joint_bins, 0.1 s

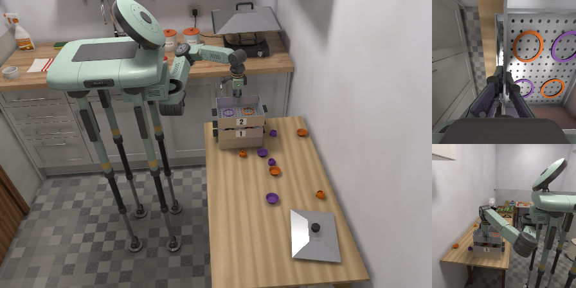R joints -84 103 67 126 65 100 133, 560 107 316, 0 -2 -100, 1 -100 2, 3. Torso joints 601. Base. Camera 422 -1357 1311, 1 75 -66, 100 -5 -4

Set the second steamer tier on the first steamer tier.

126 126 130 129 131 128 130 0 128 128 128 128
